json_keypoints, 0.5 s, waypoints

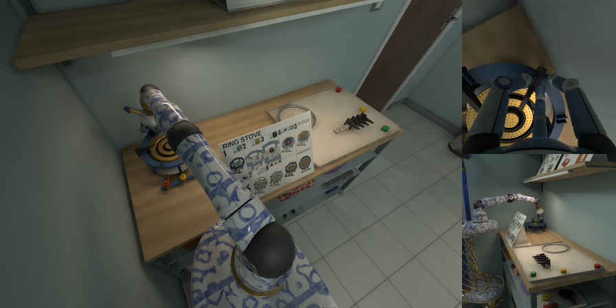R 791 158 924, 33 24 -91, 54 -84 -3, 3, tips 0 -12 146, 5 6 144, -6 6 144. Base. Camera 7 116 1600, 55 -28 -79, -46 -89 0
{"arm": {"points": [751.9, 129.5, 1033.3, 785.3, 168.1, 924.0, 797.7, 148.6, 923.4], "thumb": [0.0, -12.3, 146.1], "index": [4.9, 6.3, 144.2], "middle": [-5.6, 6.3, 143.6]}, "base": [0.0, 0.0, 0.000]}

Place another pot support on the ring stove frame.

{"arm": {"points": [751.8, 130.8, 1033.8, 785.0, 169.6, 924.6, 797.5, 150.1, 924.0], "thumb": [0.0, -13.4, 146.2], "index": [6.0, 6.3, 144.2], "middle": [-6.7, 6.3, 143.6]}}
